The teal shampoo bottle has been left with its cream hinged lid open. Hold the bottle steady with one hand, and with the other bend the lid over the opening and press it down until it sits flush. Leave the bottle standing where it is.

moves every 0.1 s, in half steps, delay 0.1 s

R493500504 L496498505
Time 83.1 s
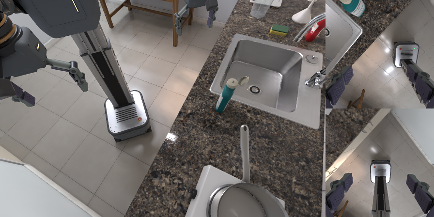C560 R439572304500600500405500470106e387542361 L526592386500600500405500470106e516563462

R493504504 L496502505
R493514504e500516500 L496514505e500516500
R493530507e500534500 L496530505e502534499
R493548507e502552499 L496548505e501552497
R494564506e502564499 L496562505e501566497
R493570504e502570499 L496568505e501570497
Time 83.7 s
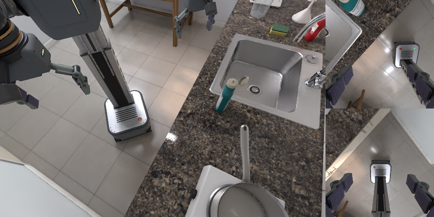C560 R439576304500600500405500470106e387546361 L526596386500600500405500470106e516567462

R493570504e502570499 L497568507e501570497
R492568506e502568499 L497566507e501566497
R493564507e502566499 L497564507e502566499
R493562507e500564500 L497562507e500564500
R493562507e500562500 L497562507e500564500
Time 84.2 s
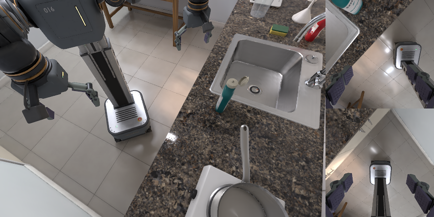C560 R439589304499600501405500470106e387559361 L526609386500600501405500470106e517580462

R493562507e500564500 L497562507e500564500
R492558506e500560500 L496558505e500562500
R492548506e498554501 L494548506e499552503
R492532506 L494530506e499534503
hold
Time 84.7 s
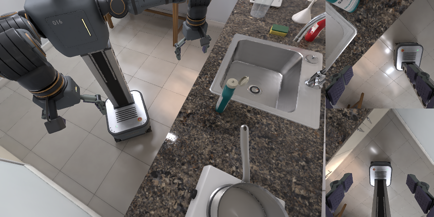C560 R439601304499600500405500470106e387571361 L526621386500600501405500470106e516592462

hold
hold
hold
hold
L499500503499498498500
L505502504501492494500
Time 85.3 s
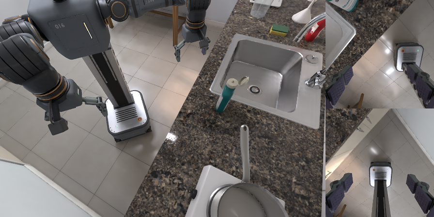C560 R439603304500600500405500470106e387574361 L526623386500600500405500470106e516594462

L515504504501480487500
L528506505501464477500e496466508
L541506504499450467500e492452510
L552506501497438456500
L561504497493430447500
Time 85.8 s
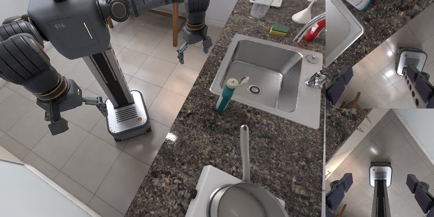C560 R439603304500600500405500470106e387574361 L530624386510600502411509456106e516590463

L567500491486428440500
L566494480477430434500
L560490467469436429500
L551490454462446429500
L535492440455460434500
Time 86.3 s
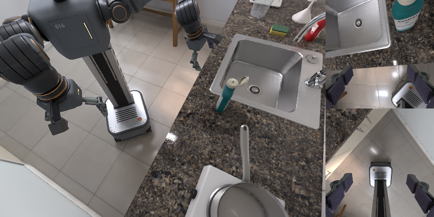C560 R439603304500600500405500470106e387574361 L543625384546589506451531419106e512573462

L517500428452474443500
L498508422451488453500
L482520420455498465500
L470528424459504475500
L462534434465508485500
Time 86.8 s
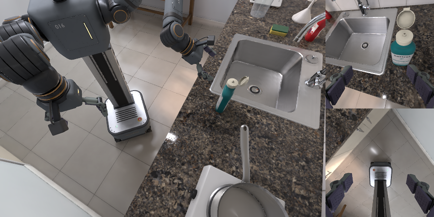C560 R439603304500600500405500470106e387574361 L547626370576565495479518404106e504555448

L460534445473510492500
L466530460479510497500
L476522475
L485512488
hold
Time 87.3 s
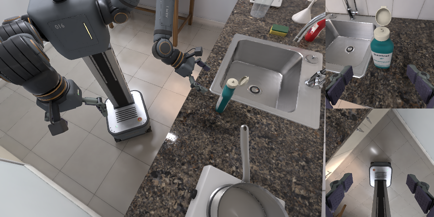C560 R439603304500600500405500470106e387574361 L541632359579557480475502403106e499549436

hold
hold
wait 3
L496494505
hold
hold
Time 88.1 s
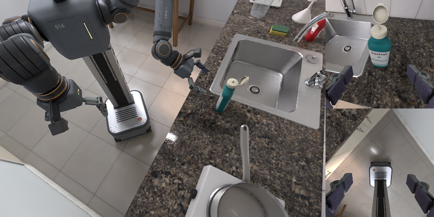C560 R439603304500600500405500470106e387574361 L540633359579558479474500403106e498549435

hold
hold
R496500505500500500460 L501500504499506498500
R496500505500500500460 L503504508499510498500
R494500506500500500460 L510508510497514499500
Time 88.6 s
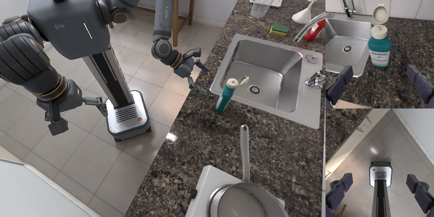C560 R439603304500600500405500470106e387574361 L540633359579557478473500404106e499549436

R494498506500500500460 L514508510498514501500
R494498506500500500460 L518510509500514500500
R493498504500500500460 L519510507500514500500
R492500503500500500460 L519512504499514498500
R493500504500500500460 L521512503499514498500
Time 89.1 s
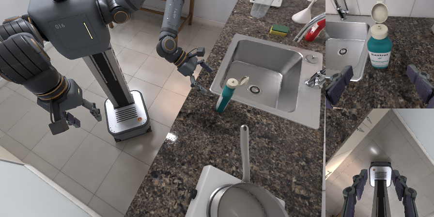C560 R439603304500600500405500470046e387573362 L543635360576558470463500407106e510564449

R493500504500500500462 L524514503499512498500
L526514502499510498500
L526516499499508498500e515606529
L524516496499508498500e507598522
R493500504 L524514496e501610516
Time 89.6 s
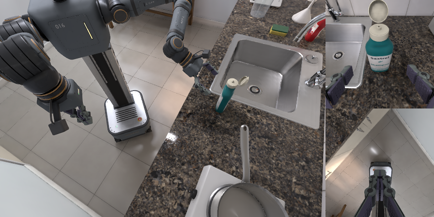C560 R439603304500600500405500470000e387573362 L549638360574557464456499410106e516588459

L523516494499506498500e497632509
L524518493e488640501
L525522490
L528524488500502500500
L529526485
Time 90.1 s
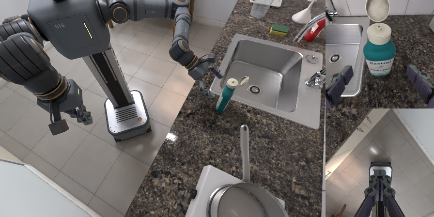C560 R439603304500600500405500470000e387573362 L554642358572557462454500411106e516611461

L532526483499500498500
L532526483499498498500
L532526483499496498500
L529522485499494498500
L521518488499494498500
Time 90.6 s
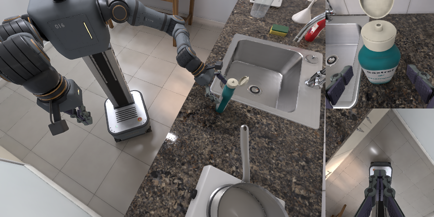C560 R439603304500600500405500470000e387573362 L561648354573558462454500411106e511630455

L514512493499494498500
L509508496
L506504498500496500500
L503500501
hold
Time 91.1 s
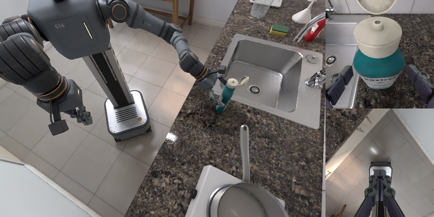C560 R439603304500600500405500470000e387573362 L564651352574557465457499410106e507638450

hold
L498496504499498498460
L498496504499500498460
L497498502500500500460
L497498502500500500460
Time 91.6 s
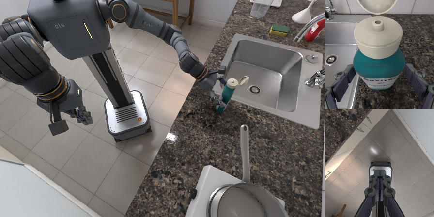C560 R439603304500600500405500470000e387573362 L564651352574557465458499409093e506639449

L498496501500500500469
hold
hold
hold
hold
hold
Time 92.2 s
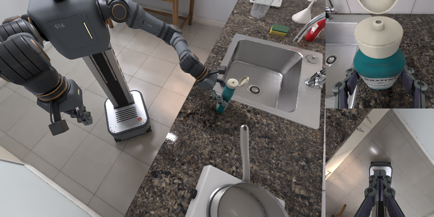C560 R439603304500600500405500470000e387573362 L564651352574557465458499409074e506639449

R496496501498496497500 L497478502
R499492496496492491500e498512489 L490458500500502500500
R504486488494488485500e495524486 L467442484500514500500
R506480484493484478500e495532479 L438440465499528498500
R509478477490480475500e494532480 L412448448499540498500
R511476473488476472500e491530480 L401460439499546498500
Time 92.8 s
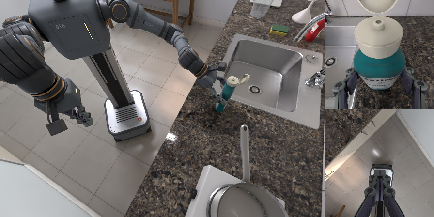C560 R440601302506600498406505465000e387576360 L561645350572558461453499412074e508637448

R513478469485476471500 L397472434500548500500
R516480470484476470500 L398480431500550500500
R516482467483476471500 L400484430500550500500
R518486466483476471500 L401486429499550498500
R518488466480478470500 L403486428497550499500
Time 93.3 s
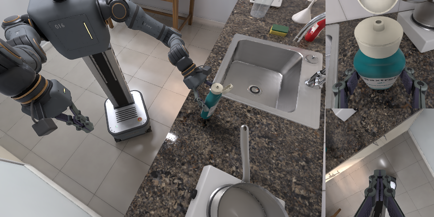C560 R444597296526596492416518450000e385583356 L542640337556558441428500431074e505641444

R518490466480480470500 L405488427497552499500
R518494466477480470500 L409490426498552501500
R517496464475482471500 L411492425500552500500
R519500463475482471500 L414494423500550500500
R519502463474484472500 L414494423497550499500
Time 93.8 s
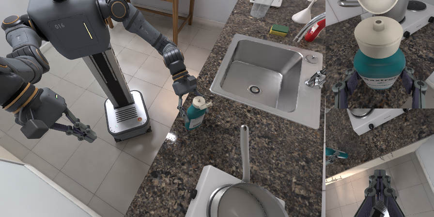C560 R448596288546588484428525435000e383591353 L524638322533558425409500460074e498649433

R519506463474484472500 L418496422497550499500
R519508463472486473500 L420498421498550501500
R519512463469488472500 L423500422500550500500
R520516462468490474500 L425502421500550500500
R519522460468492474500 L428502418500550500500
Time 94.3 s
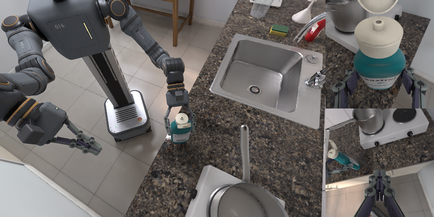C560 R453597280563574475441524423000e381602352 L509639306506558418400500493074e488651418

R519526460467492476500 L430504417498550501500
R519530460467494476500 L431506416498550501500
R519534460465496478500 L434508417498550501500
R519538460464498476500 L439510418498548501500
R520540462464500479500 L445512422500546500500
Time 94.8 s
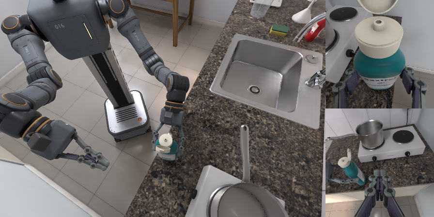C560 R457603272575556464448515416000e381614353 L496641289478557421404499527074e481645401

R519542463465502480500 L450514430499540498500
R515540468469504482500 L457516440499534498500
R510534476477504487500 L466520453499526498500
R506524484482504491500 L475522466500520500500
R502514492 L483526482500512500500
